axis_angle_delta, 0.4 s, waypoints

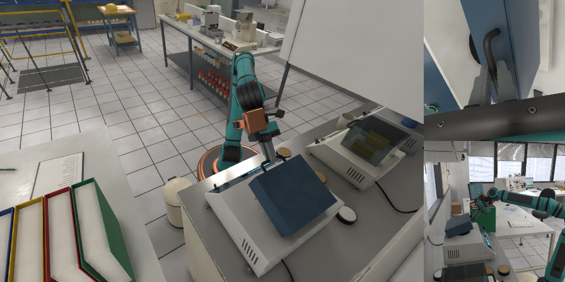R 319 494 1165, 0 68 -73, 0 73 68, 10. Camera 747 778 1657, -41 -62 -67, -85 52 4

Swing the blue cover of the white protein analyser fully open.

position: 0.0 6.0 6.5; rotation: -0.32 0.39 -0.86 0.1; gripper: 0.0
